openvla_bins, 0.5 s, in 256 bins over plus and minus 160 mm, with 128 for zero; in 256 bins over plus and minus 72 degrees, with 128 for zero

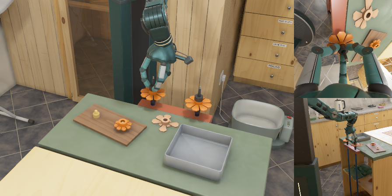R 23 -43 1151, -23 89 39, -72 11 -68, 21, tips 0 -18 152, 16 9 152, -16 9 152. Base. Camera 1576, 1 -82 -57

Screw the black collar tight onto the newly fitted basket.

128 129 127 127 211 186 10 128 128 128 128 128 128 128 128 128 128 128 128
